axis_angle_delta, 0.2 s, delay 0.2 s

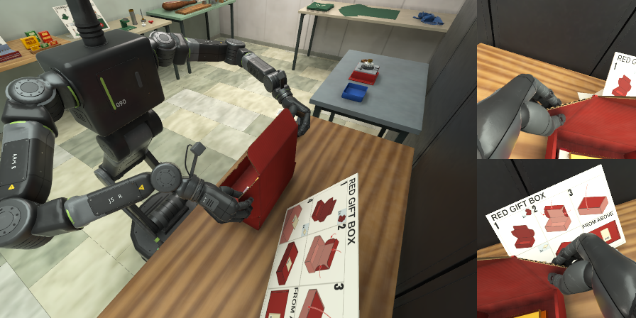R 584 -70 203, 31 74 -60, 91 -41 -3, 0, tips 15 39 124, 20 51 125, 4 54 125, -13 56 122, -28 51 110. L 586 276 203, 30 -74 -61, -92 -39 3, 0, tips 15 -38 124, 21 -51 125, 4 -53 125, -13 -55 122, -28 -55 109. Base. Camera 754 -369 712, -39 59 -71, 84 54 -1

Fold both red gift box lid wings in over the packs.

right position: -1.8 0.9 -0.4; rotation: 0.03 -0.13 -0.99 19.4; thumb: 0.3 1.6 -0.7; index: -0.1 -0.8 -0.3; middle: 0.1 -0.5 -0.3; ring: 0.1 -0.5 -0.2; little: 0.1 -0.2 -0.1
left position: -1.8 -0.9 -0.5; rotation: -0.03 -0.13 0.99 19.0; thumb: 0.2 -1.6 -0.6; index: -0.1 0.6 -0.2; middle: 0.0 0.5 -0.2; ring: 0.1 0.5 -0.2; little: 0.1 0.1 0.0
base: 0.0 0.0 0.0
